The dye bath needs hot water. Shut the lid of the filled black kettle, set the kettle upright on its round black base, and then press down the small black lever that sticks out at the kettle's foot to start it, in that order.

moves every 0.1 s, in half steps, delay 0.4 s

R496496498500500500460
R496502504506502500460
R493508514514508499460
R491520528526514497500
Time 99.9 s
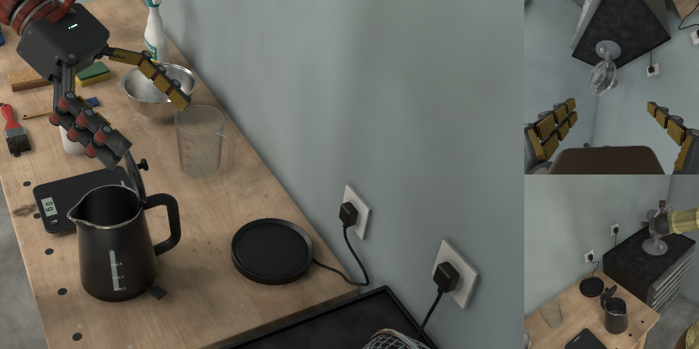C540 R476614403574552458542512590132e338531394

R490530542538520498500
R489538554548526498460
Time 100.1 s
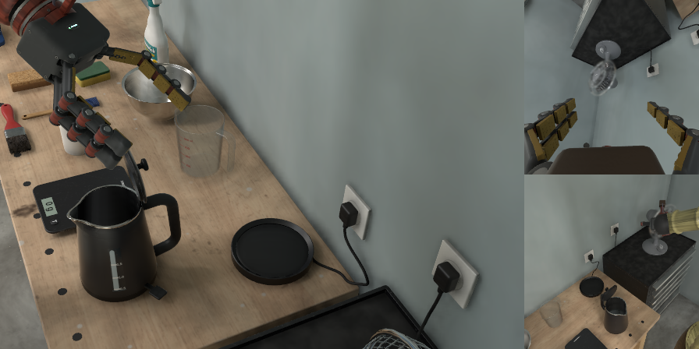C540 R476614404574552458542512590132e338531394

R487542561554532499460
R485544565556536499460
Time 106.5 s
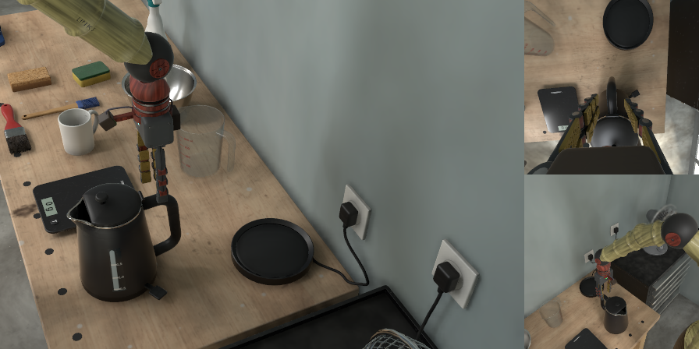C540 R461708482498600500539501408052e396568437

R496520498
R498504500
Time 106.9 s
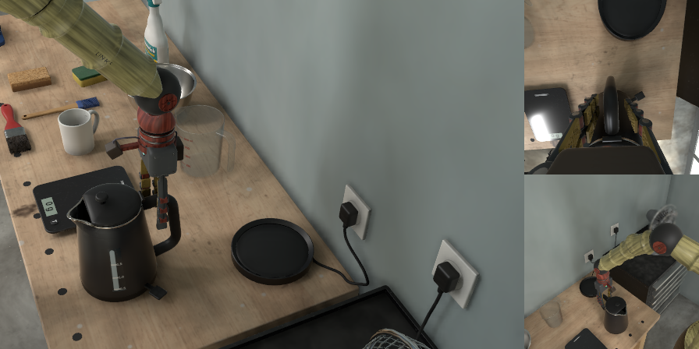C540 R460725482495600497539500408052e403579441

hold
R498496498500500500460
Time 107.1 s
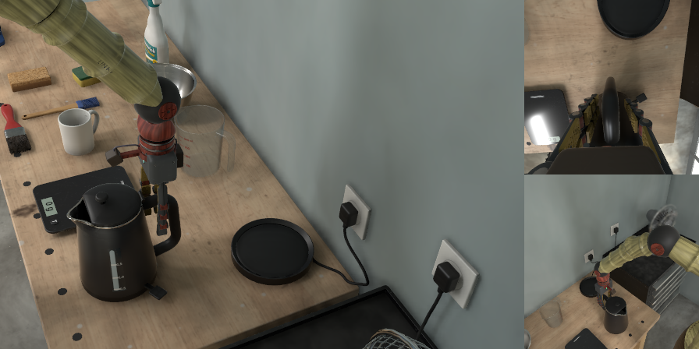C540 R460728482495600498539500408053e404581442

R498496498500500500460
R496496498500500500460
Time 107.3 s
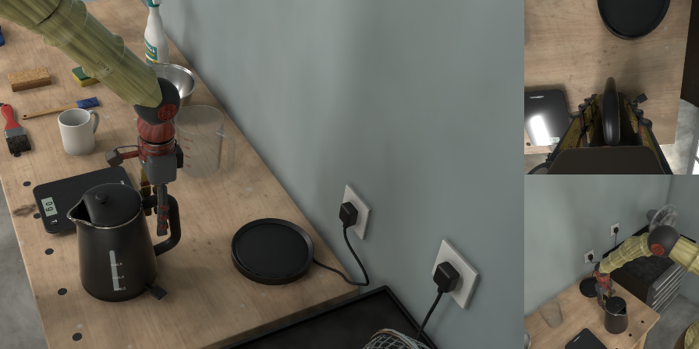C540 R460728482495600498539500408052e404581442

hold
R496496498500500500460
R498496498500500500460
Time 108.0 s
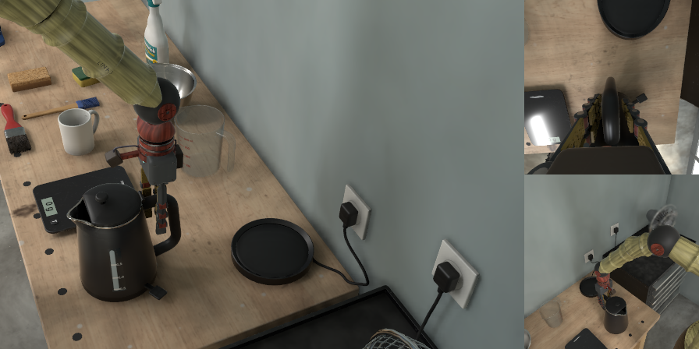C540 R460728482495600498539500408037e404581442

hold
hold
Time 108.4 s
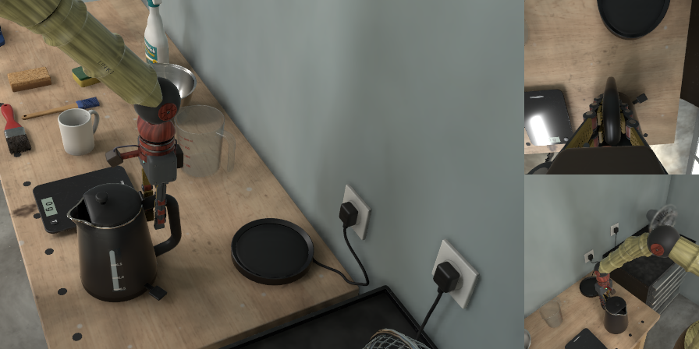C540 R460728482495600497539500408020e404581442

R496478496498500504500
R496458496496502510500
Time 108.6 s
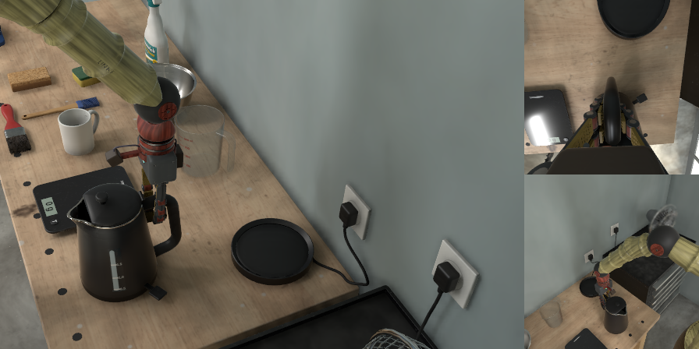C540 R460728482495600497539499408018e404581442

R508430494496506508500
R518414493498514508500
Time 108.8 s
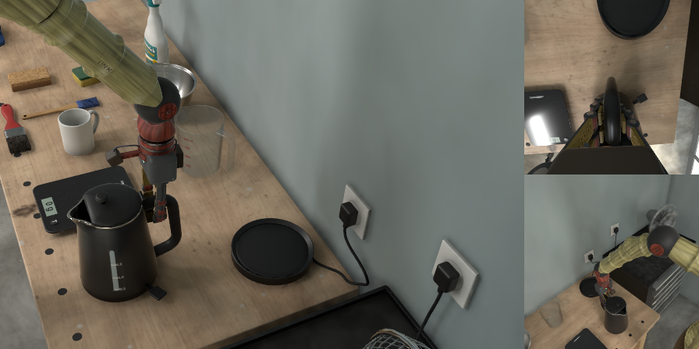C540 R460728482495600497539499408018e404581442

R531416489500522504500
R535436486498528506500
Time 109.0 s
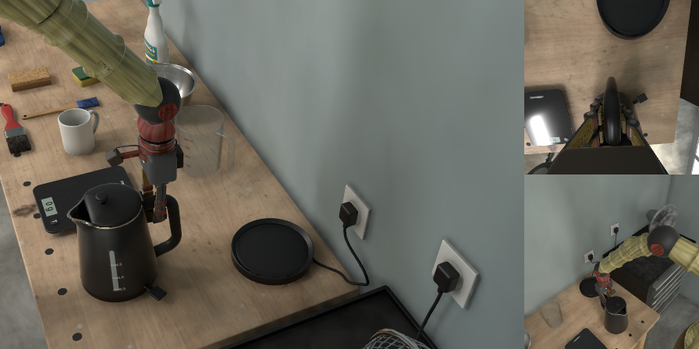C540 R460728482494600497538499408018e404581442

R543460486498534506500
R547480486498536504500
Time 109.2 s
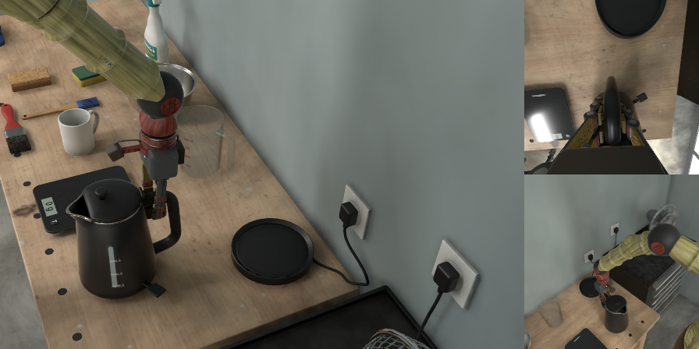C540 R461723481492600496537499407018e403578441

R545488484500538504500
R545484480498536506500
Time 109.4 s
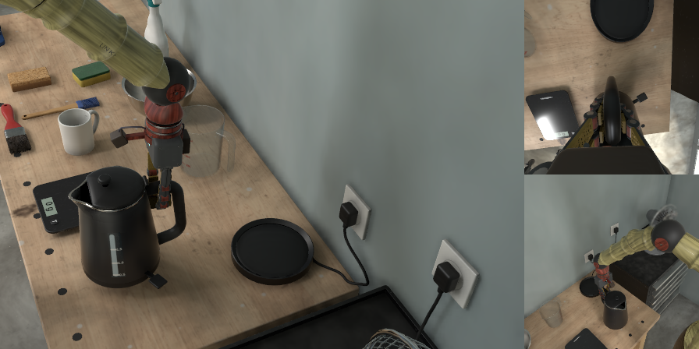C540 R464716480492600497530500405018e402575438

R543482480498538508500
R545484480498538506500
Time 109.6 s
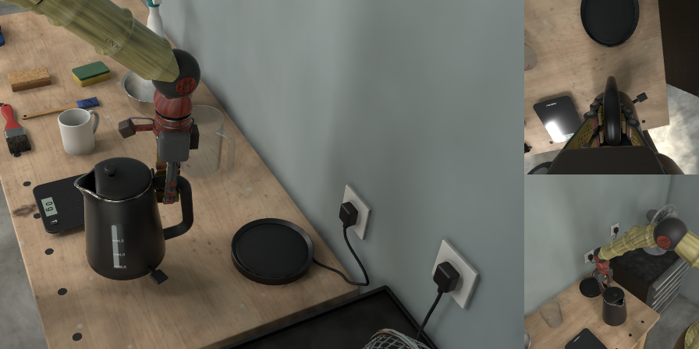C540 R468712479491600498519499402018e404575437

R547484484500538504500
R545486482502538504500
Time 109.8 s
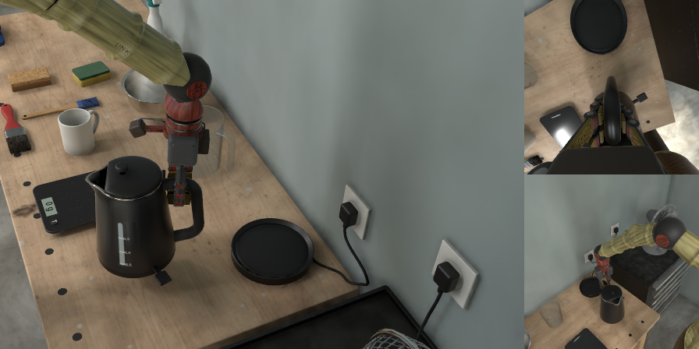C540 R473712477492600499505500400018e406576436

R545486482502538506500
R545486482502538504500
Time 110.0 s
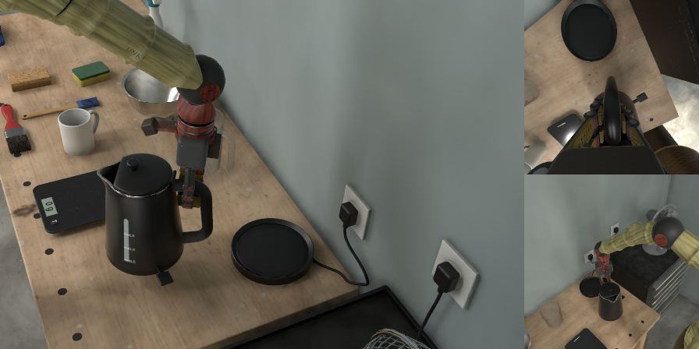C540 R478712475490600500491499400018e409578434

R547484482502538506500
R545486484502538504500
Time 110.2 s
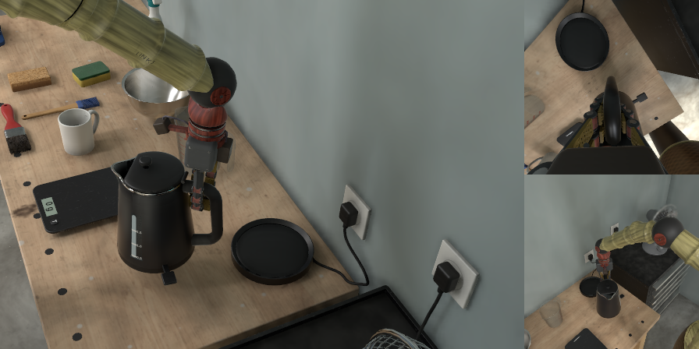C540 R483711474491600501478499403018e412580433

R539486488502536506500
R534486492502538504500
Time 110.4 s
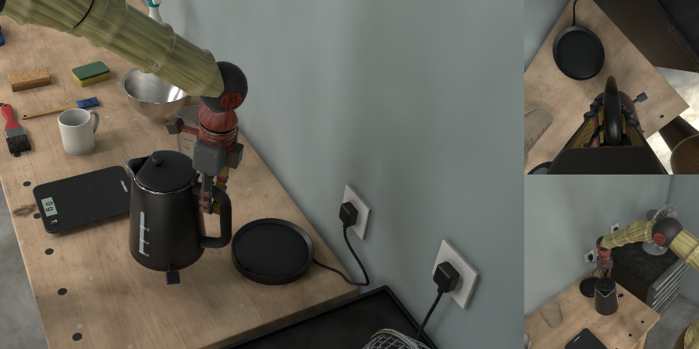C540 R488711472492600502464499407018e414581432

R526488493504538504500
R526486495504538502500
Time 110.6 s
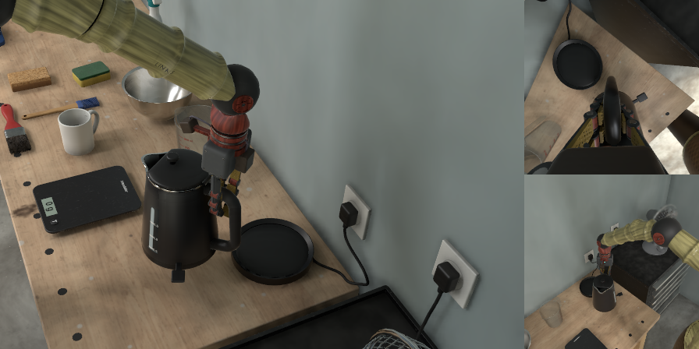C540 R493711470492600503451499413018e416583431

R526486495504538504500
R526488495504538506500
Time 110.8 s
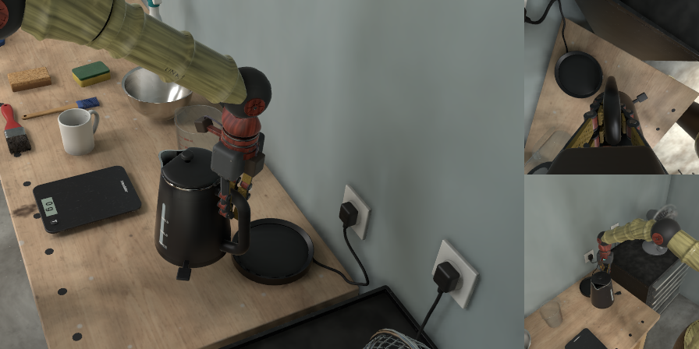C540 R498711469493600504440499420018e419586430

R528490495508536504500
R526490497508536504500
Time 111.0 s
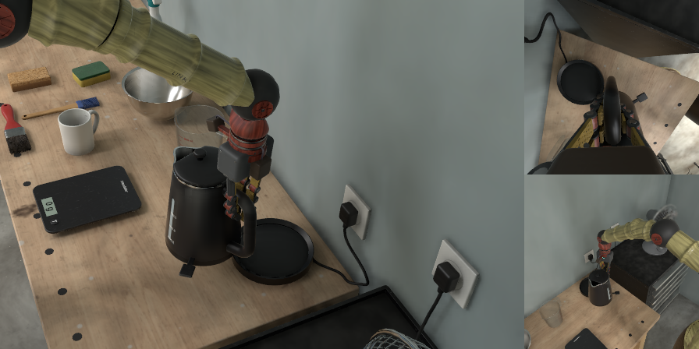C540 R501711469493600505430499429018e420587429

R526486497506538504500
R526486497506538502500
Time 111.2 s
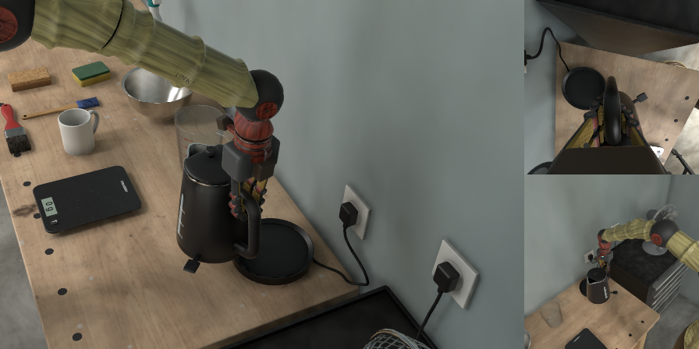C540 R504711468495600505420499439018e421588429

R526490497506538500500
R524490497506538502500
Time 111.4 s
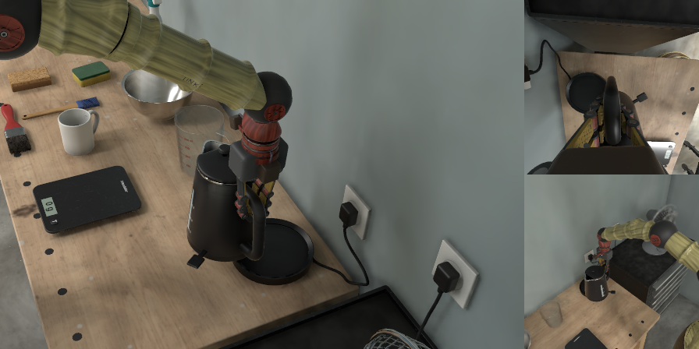C540 R507712468495600506413499451018e423591429

R522494497506536504500
R524502499508532500500
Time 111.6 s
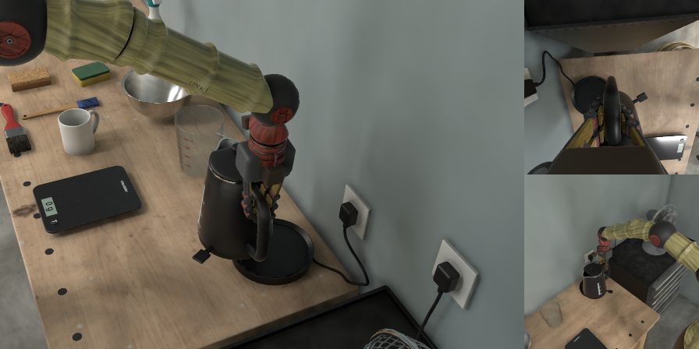C540 R510711468495600507407498463018e424593428

R522510501508524500500
R518512501506514500500
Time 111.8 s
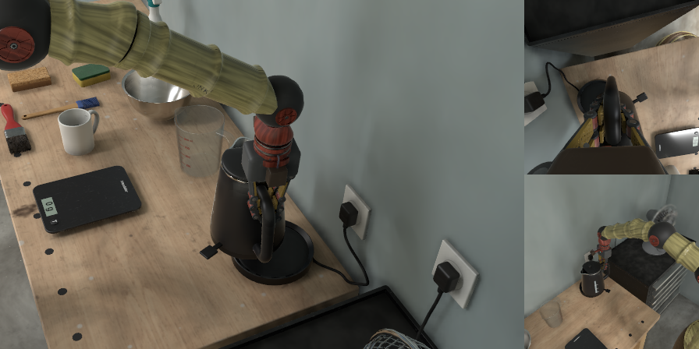C540 R513712468497600508403499476018e425594428

R508504500
R500496500
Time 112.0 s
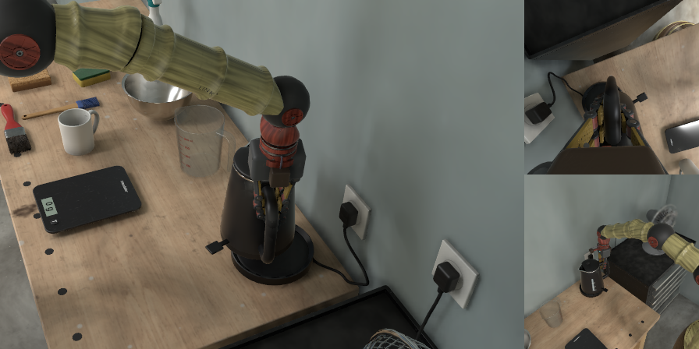C540 R516712468497600507401498490018e427597428

hold
hold
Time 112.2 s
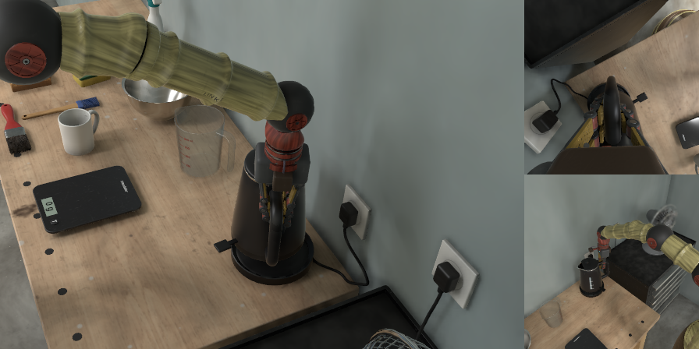C540 R519714468499600508400499500018e428599428

R494486498510500500500
R498488498510500498500
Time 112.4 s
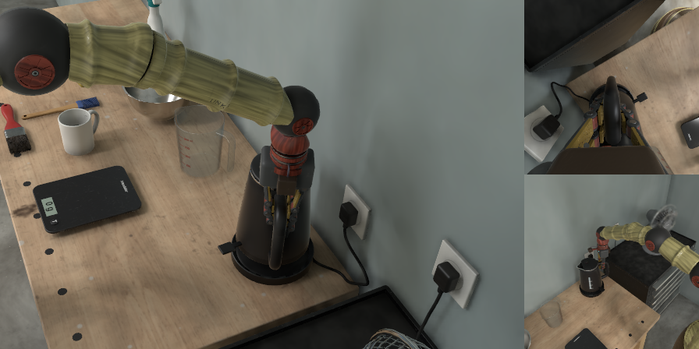C540 R521717468498600507400498502018e430603429

R498488498510502498500
hold
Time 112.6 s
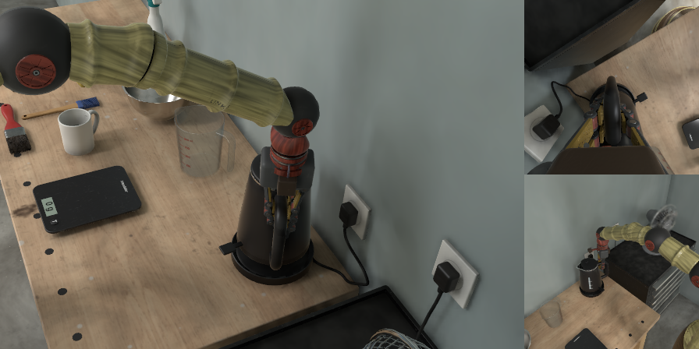C540 R521717468499600508400499502018e429602429

R494484500508500500500
hold
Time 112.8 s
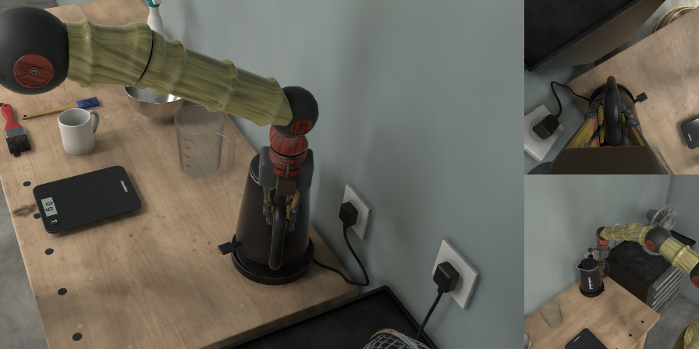C540 R520717468498600508400498501018e429602428

R496486500508500498500
hold
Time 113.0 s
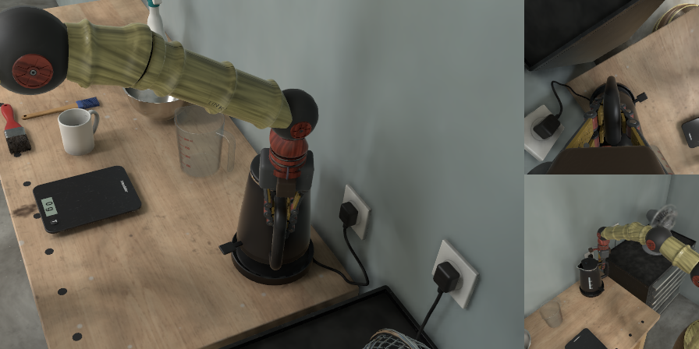C540 R521717468499600509400499502018e429602428

hold
R496500496504500498500
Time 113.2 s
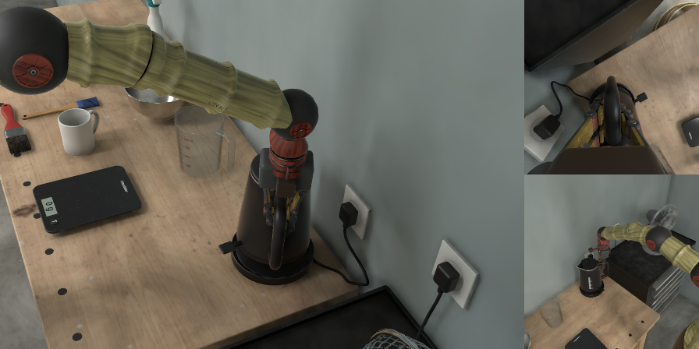C540 R520717468499600510400499502018e429602428

R496514492502500496500
R492518492502500498500
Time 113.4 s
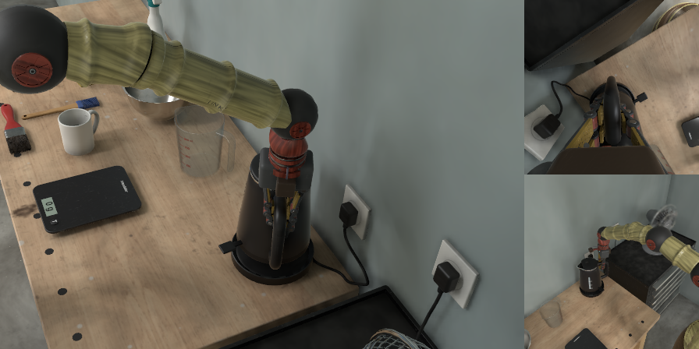C540 R520717468499600510400499502018e429601428

R494512496
R496506498
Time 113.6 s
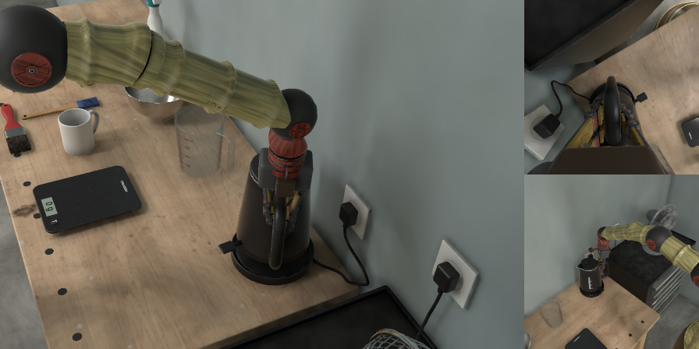C540 R520717468499600510400499502018e429602428

R496506498
R494498498
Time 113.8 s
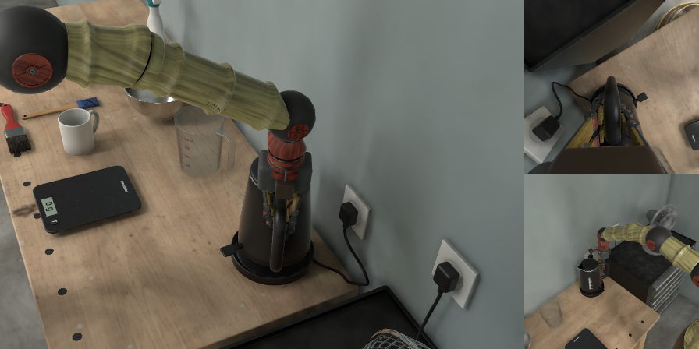C540 R520719467501600508400501502018e429602428

R496490500
hold
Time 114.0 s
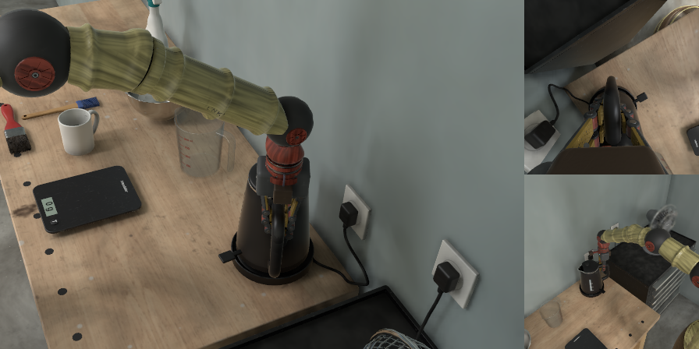C540 R520722467500600507400500502018e429604429

hold
R496498500500500500531
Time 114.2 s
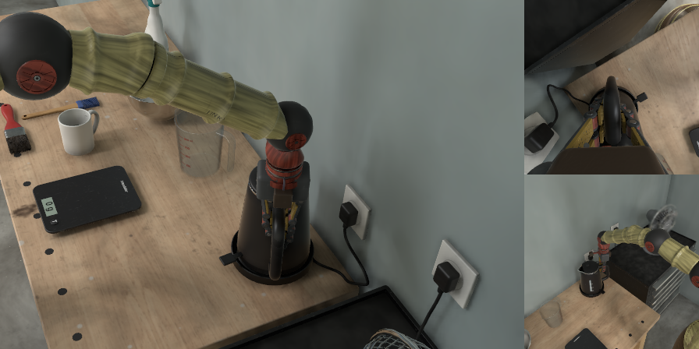C540 R520724467501600507400501502018e430605429

hold
hold
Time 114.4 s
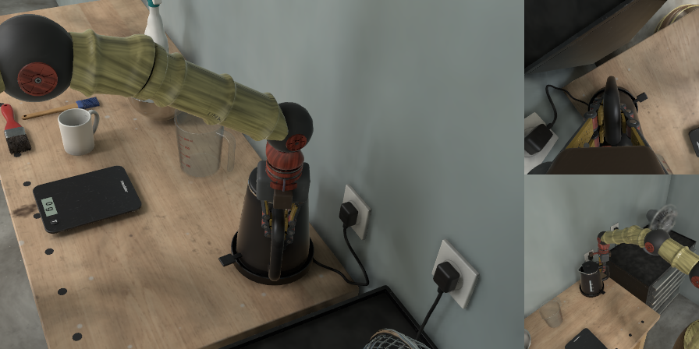C540 R520724467501600507400500502017e430605429

hold
hold
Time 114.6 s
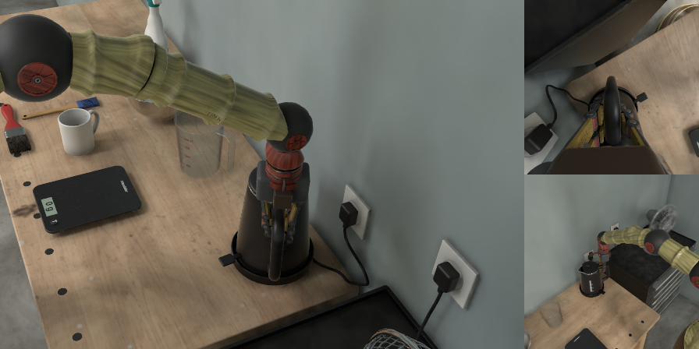C540 R520724467501600507400500502017e430605429

hold
hold
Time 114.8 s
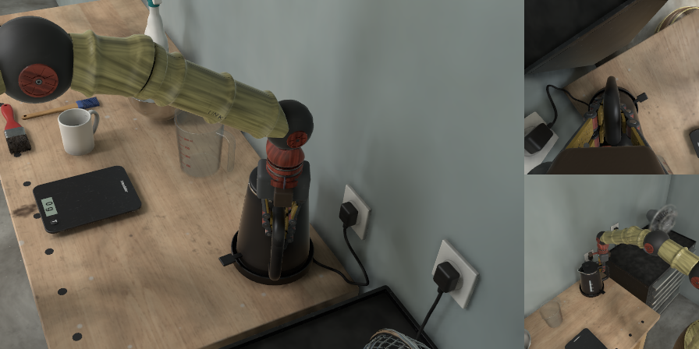C540 R520724467501600506400500502018e430606430

hold
hold
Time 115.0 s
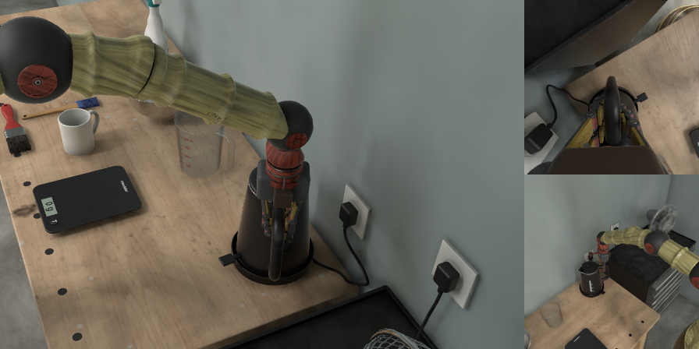C540 R520724467501600507400501502022e430606429

hold
hold
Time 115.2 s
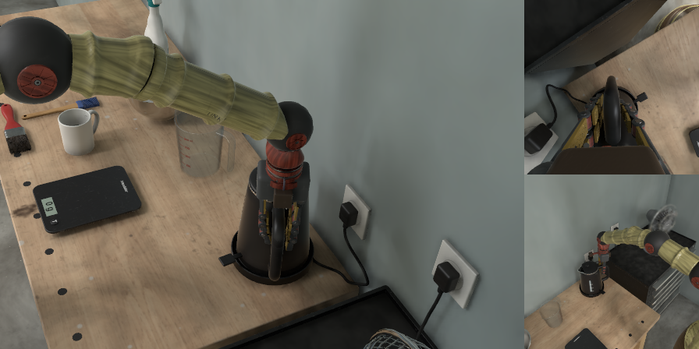C540 R520724467501600507400500502038e430607429

hold
hold
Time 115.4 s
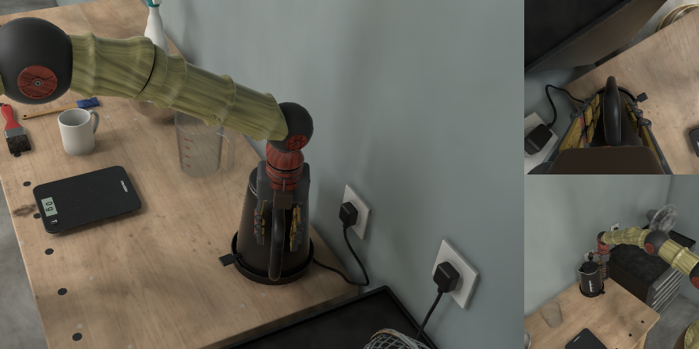C540 R520724467500600507400500502052e430607429

hold
R496494496
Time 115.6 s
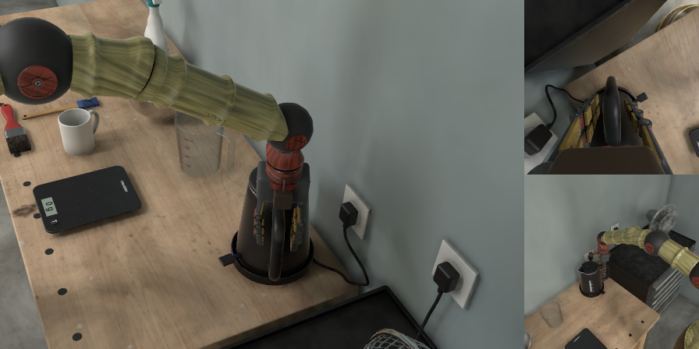C540 R520724467500600507400500502052e430607429

hold
hold
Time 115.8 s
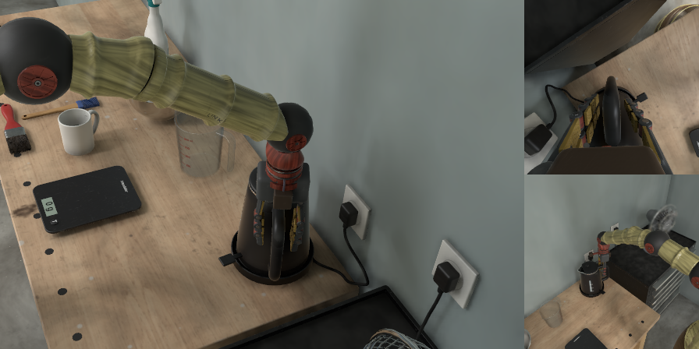C540 R520724467500600507400500502052e430607429

hold
R494472494
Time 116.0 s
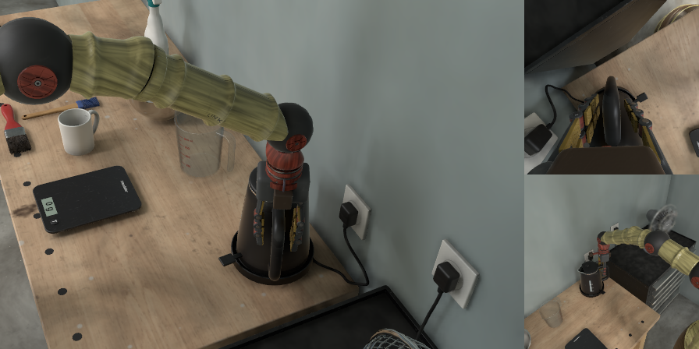C540 R520724467500600507400500502052e430607429

R495446488500500498500
R497414484500496494500
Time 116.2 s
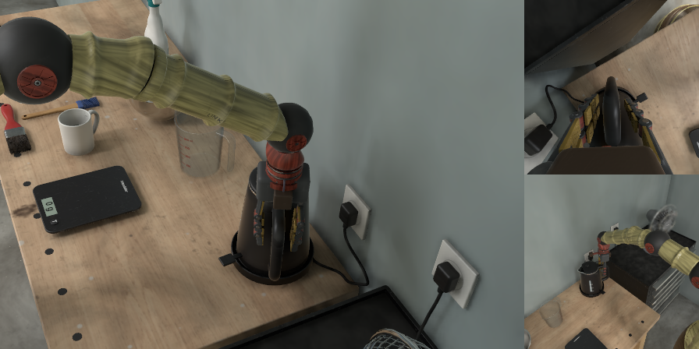C540 R520724467500600507400500502052e430606429

R491400484500490492460
R474398493501482486460
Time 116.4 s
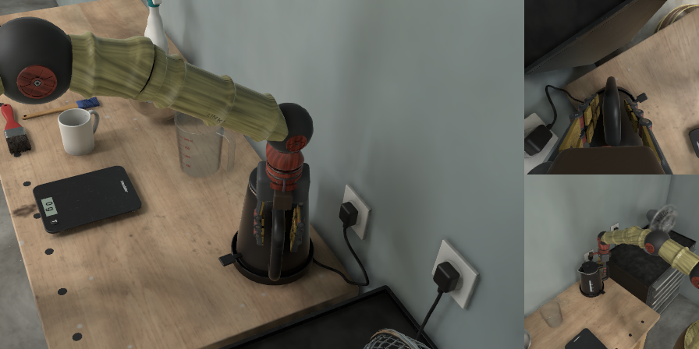C540 R520724467500600507400500502052e430606429

R452416504499476482460
R421452518499476482500
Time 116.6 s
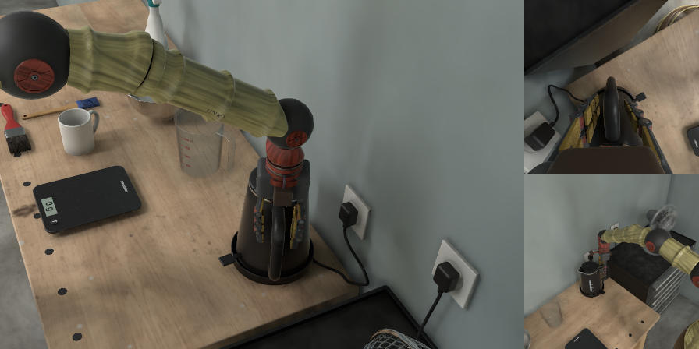C540 R520720466501600507400501502052e429602428

R405490526499478484460
R407534528501476484460
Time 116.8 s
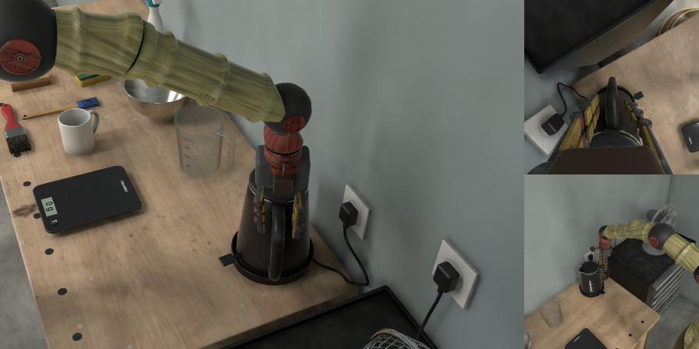C540 R520711465504600508400504499052e426594426

R425564525501474482500
R451590520501476482500
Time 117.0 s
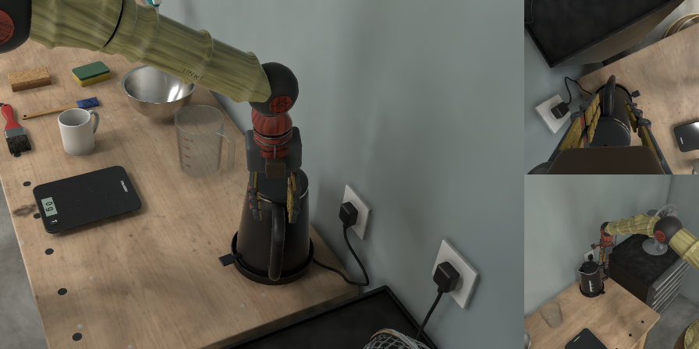C540 R516702465510599508401510491047e420584426

R473600515501478482500
R485602511501480484500
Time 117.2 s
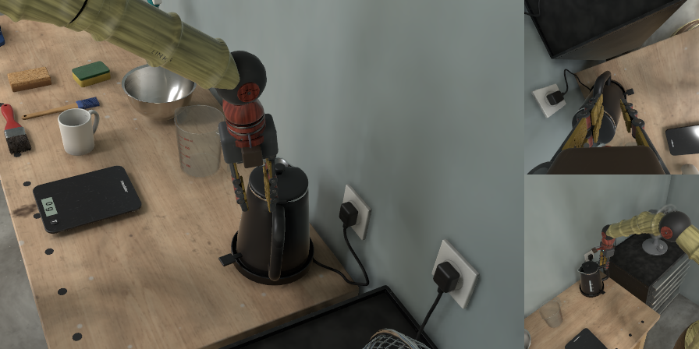C540 R506700468515598509403517483031e412575426

R488596509501482484500
R488574505501484488500
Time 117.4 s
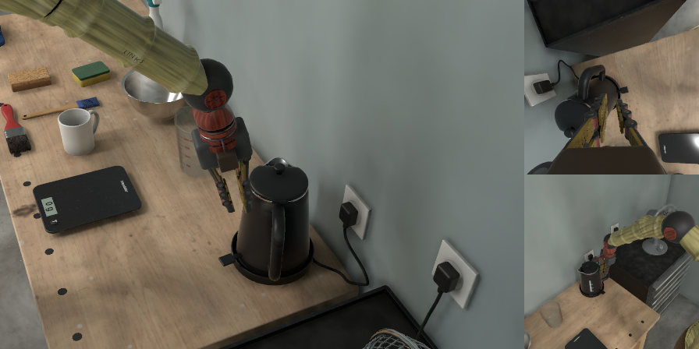C540 R498706471521597511406523474013e408573427

R490550504500490490500
R494522502502494494500
